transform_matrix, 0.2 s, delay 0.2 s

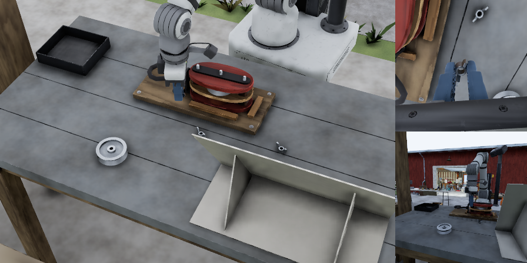R 569 -19 941, -1 0 -100, 87 49 -1, 14. Base. Camera 1413 615 1932, -56 -39 -73, -53 84 -4
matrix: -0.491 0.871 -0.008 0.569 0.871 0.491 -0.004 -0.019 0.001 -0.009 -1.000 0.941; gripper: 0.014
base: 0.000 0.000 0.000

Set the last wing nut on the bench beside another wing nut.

matrix: -0.223 0.975 -0.002 0.582 0.975 0.223 -0.002 -0.017 -0.001 -0.003 -1.000 0.862; gripper: 0.007
